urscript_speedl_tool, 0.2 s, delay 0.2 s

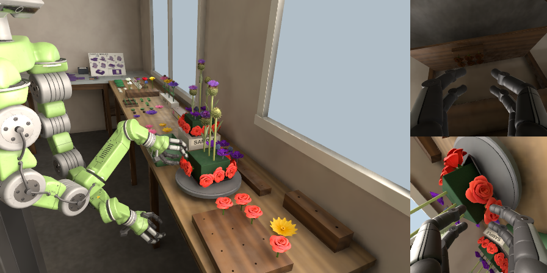R -82 533 1008, 75 57 33, -65 72 24, 41, tips 19 -30 146, 18 28 147, -18 27 146, -18 -30 146. L -163 821 867, 62 70 36, -34 -18 92, 44, tips 19 30 146, 18 -30 147, -18 -30 147, -18 30 146. Base. Camera 1530, 2 40 92, 100 -4 0

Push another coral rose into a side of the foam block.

speedl(in_tool([0.006, -0.243, -0.034, -0.15, 0.14, 1.27]), a=5) # right
rq_move(168) # right
set_thumb([0.000, 0.000, 0.000]) # right
set_index([0.000, 0.000, 0.000]) # right
set_middle([0.000, 0.000, 0.000]) # right
set_ring([0.000, 0.000, 0.000]) # right
speedl(in_tool([0.000, 0.000, 0.000, 0.00, 0.00, 0.00]), a=5) # left
rq_move(166) # left
set_thumb([0.000, 0.000, 0.000]) # left
set_index([0.000, 0.000, 0.000]) # left
set_middle([0.000, 0.000, 0.000]) # left
set_ring([0.000, 0.000, 0.000]) # left
set_base([0.000, 0.000, 0.00])
